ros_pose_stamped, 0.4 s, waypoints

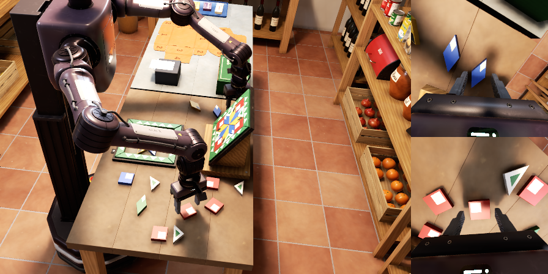R 435 -397 40, 0 0 -100, -84 -54 0, 65. L 622 142 45, 0 0 -100, 96 27 0, 50. Base. Camera 421 -1185 1073, 5 74 -67, 100 0 7
right_pose: {position: {x: 0.4349, y: -0.3974, z: 0.0401}, orientation: {x: 0.877, y: -0.480, z: 0.001, w: 0.000}}
right_gripper: {position: 0.0651}
left_pose: {position: {x: 0.6223, y: 0.1415, z: 0.0451}, orientation: {x: -0.603, y: -0.798, z: -0.001, w: 0.001}}
left_gripper: {position: 0.0501}
base: {forward: 0.0000, left: 0.0000, turn_left: 0.000}

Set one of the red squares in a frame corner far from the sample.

right_pose: {position: {x: 0.4338, y: -0.3976, z: 0.0216}, orientation: {x: 0.877, y: -0.480, z: 0.000, w: 0.000}}
right_gripper: {position: 0.0421}
left_pose: {position: {x: 0.6224, y: 0.1414, z: 0.0449}, orientation: {x: -0.603, y: -0.798, z: -0.001, w: 0.001}}
